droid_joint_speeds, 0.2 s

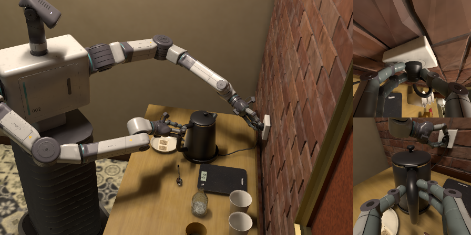R joints 59 -19 -83 59 -106 19 -113, 368 473 196, 10 93 -34, 99 -10 0, 20, tips 0 -20 145, 12 16 146, -12 20 146. L joints 131 101 -137 86 131 -10 105, 570 764 221, 95 7 -31, 31 -41 86, 23, tips 0 23 144, 12 -21 146, -12 -14 146. Torso joints 299. Camera 1429 -422 1286, -62 51 -60, 60 80 5

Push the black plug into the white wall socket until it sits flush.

[0.00, -0.01, 0.00, -0.02, 0.02, 0.00, -0.03, 0.77, 0.000, -0.030, 0.000, 0.000, 0.028, 0.005, 0.000, 0.023, 0.001, -0.03, 0.01, 0.03, 0.01, -0.01, 0.01, 0.01, 0.76, 0.000, 0.027, 0.001, 0.000, -0.026, 0.000, 0.000, -0.032, 0.001, 0.000]
